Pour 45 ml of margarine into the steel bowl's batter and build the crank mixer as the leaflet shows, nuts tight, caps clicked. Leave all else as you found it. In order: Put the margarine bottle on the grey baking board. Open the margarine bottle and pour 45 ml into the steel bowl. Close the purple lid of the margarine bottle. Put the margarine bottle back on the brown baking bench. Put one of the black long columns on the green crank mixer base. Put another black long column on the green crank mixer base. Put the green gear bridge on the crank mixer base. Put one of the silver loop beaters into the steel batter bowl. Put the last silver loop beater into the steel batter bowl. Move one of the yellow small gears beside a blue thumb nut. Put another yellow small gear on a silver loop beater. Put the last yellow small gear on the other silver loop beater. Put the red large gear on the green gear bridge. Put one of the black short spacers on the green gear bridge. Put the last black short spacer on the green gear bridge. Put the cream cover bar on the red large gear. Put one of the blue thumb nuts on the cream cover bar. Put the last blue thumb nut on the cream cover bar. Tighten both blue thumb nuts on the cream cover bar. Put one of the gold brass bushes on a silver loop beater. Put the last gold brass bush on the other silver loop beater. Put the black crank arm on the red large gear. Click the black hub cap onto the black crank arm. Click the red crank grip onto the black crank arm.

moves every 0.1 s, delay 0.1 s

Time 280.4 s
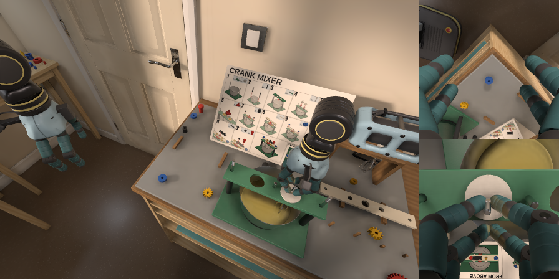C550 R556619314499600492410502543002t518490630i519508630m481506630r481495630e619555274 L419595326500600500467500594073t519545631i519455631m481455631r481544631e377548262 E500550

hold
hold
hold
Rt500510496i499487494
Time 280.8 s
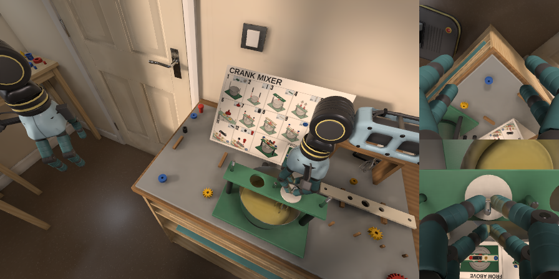C550 R556619314499600492410502543002t518490630i519508630m481506630r481495630e619555274 L419595326500600500467500594073t519545631i519455631m481455631r481544631e377548262 E500550

hold
hold
hold
hold
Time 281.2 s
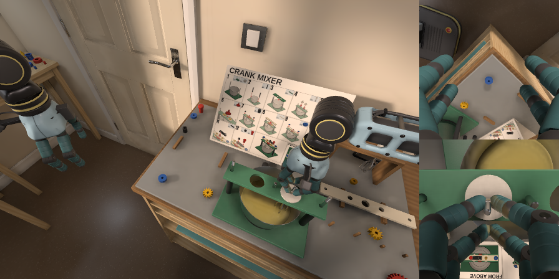C550 R556619314499600492410502543002t518490630i519508630m481506630r481495630e619555274 L419595326500600500467500594073t519545631i519455631m481455631r481544631e377548262 E500550

hold
hold
hold
hold
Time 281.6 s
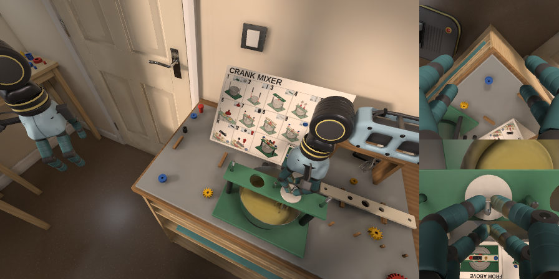C550 R556619314499600492410502543002t518490630i519508630m481506630r481495630e619555274 L419595326500600500467500594073t519545631i519455631m481455631r481544631e377548262 E500550

hold
hold
hold
hold
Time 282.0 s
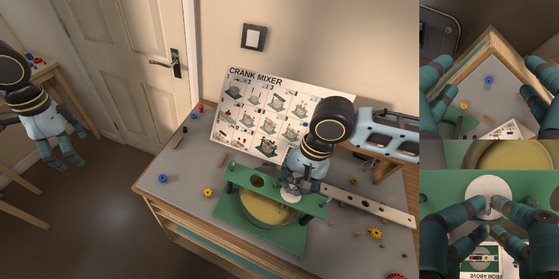C550 R556619314499600492410502543002t518490630i519508630m481506630r481495630e619555274 L419595326500600500467500594073t519545631i519455631m481455631r481544631e377548262 E500550

hold
hold
hold
hold
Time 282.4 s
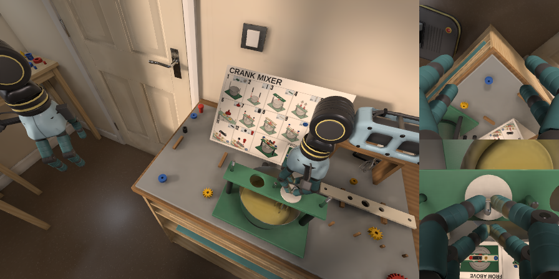C550 R556619314499600492410502543002t518490630i519508630m481506630r481495630e619555274 L419595326500600500467500594073t519545631i519455631m481455631r481544631e377548262 E500550

hold
hold
hold
hold
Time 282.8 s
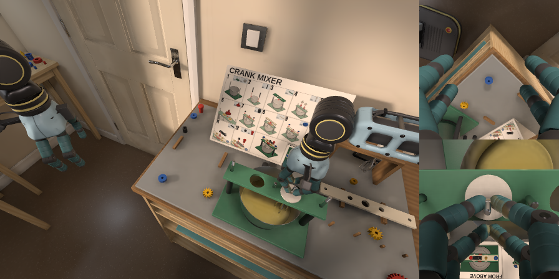C550 R556619314499600492410502543002t518490630i519508630m481506630r481495630e619555274 L419595326500600500467500594073t519545631i519455631m481455631r481544631e377548262 E500550

hold
hold
hold
hold
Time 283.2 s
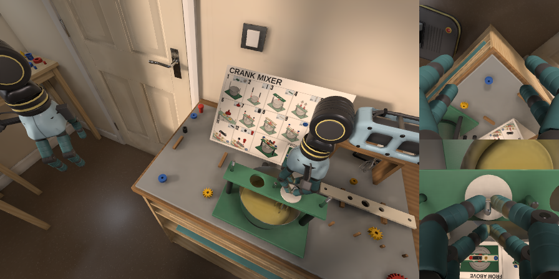C550 R556619314499600492410502543002t518490630i519508630m481506630r481495630e619555274 L419595326500600500467500594073t519545631i519455631m481455631r481544631e377548262 E500550

hold
hold
hold
hold
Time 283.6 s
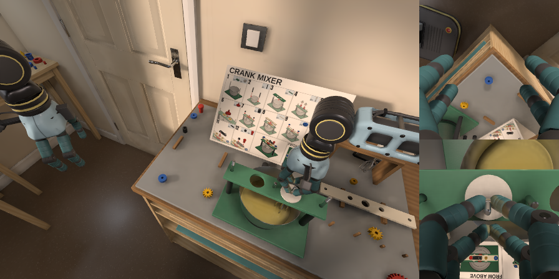C550 R556619314499600492410502543002t518490630i519508630m481506630r481495630e619555274 L419595326500600500467500594073t519545631i519455631m481455631r481544631e377548262 E500550

hold
hold
hold
hold
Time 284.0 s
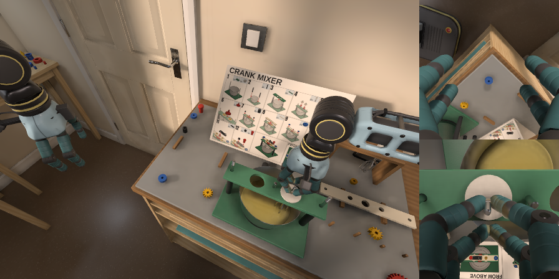C550 R556619314499600492410502543002t518490630i519508630m481506630r481495630e619555274 L419595326500600500467500594073t519545631i519455631m481455631r481544631e377548262 E500550

hold
hold
hold
hold
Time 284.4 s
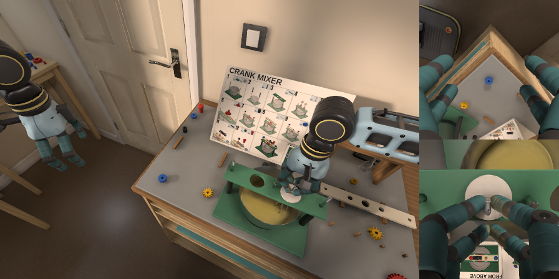C550 R556619314499600492410502543002t518490630i519508630m481506630r481495630e619555274 L419595326500600500467500594073t519545631i519455631m481455631r481544631e377548262 E500550

hold
hold
hold
hold
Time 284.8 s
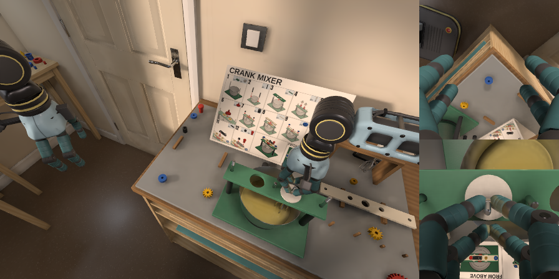C550 R556619314499600492410502543002t518490630i519508630m481506630r481495630e619555274 L419595326500600500467500594073t519545631i519455631m481455631r481544631e377548262 E500550

hold
hold
hold
hold
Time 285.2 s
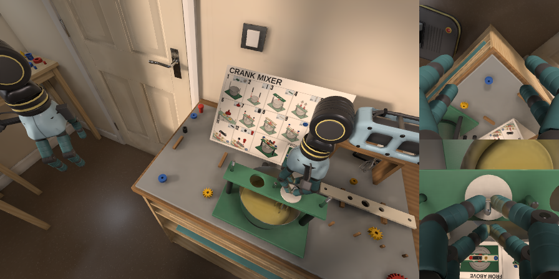C550 R556619314499600492410502543002t518490630i519508630m481506630r481495630e619555274 L419595326500600500467500594073t519545631i519455631m481455631r481544631e377548262 E500550

hold
hold
hold
hold
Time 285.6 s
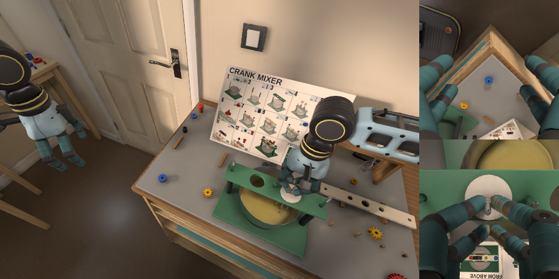C550 R556619314499600492410502543002t518490630i519508630m481506630r481495630e619555274 L419595326500600500467500594073t519545631i519455631m481455631r481544631e377548262 E500550

hold
hold
hold
hold
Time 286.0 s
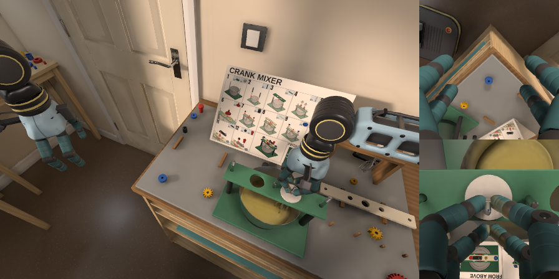C550 R556619314499600492410502543002t518490630i519508630m481506630r481495630e619555274 L419595326500600500467500594073t519545631i519455631m481455631r481544631e377548262 E500550

hold
hold
hold
hold
